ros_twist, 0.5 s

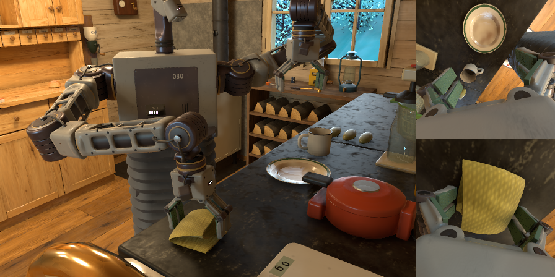R 607 59 914, 5 8 -100, -56 -82 -9, 110. L 288 398 1153, 0 0 -100, 0 -100 0, 112. Camera 1309 7 1383, -94 10 -34, 12 99 -3

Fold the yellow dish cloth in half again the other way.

right_twist: {linear: {x: -0.008, y: 0.005, z: 0.035}, angular: {x: 0.03, y: -0.03, z: 0.00}}
right_gripper: {position: 0.110}
left_twist: {linear: {x: 0.000, y: 0.000, z: 0.000}, angular: {x: 0.00, y: 0.00, z: 0.00}}
left_gripper: {position: 0.112}
